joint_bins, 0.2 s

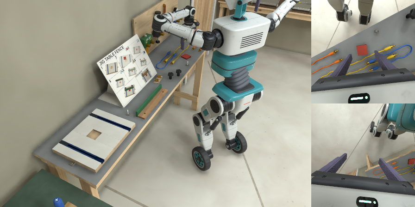R joints 155 68 -115 111 126 -115 46, 309 -340 292, -1 0 -100, 0 100 0, 128. L joints 106 44 -96 120 103 -89 92, 372 156 100, 0 0 -100, -29 96 0, 90. Torso joints 330. Base. Camera -1050 1167 965, 68 -36 -63, -47 -88 0

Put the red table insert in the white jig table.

128 128 128 128 128 128 128 255 125 126 127 127 125 130 128 179 128 128 128 128
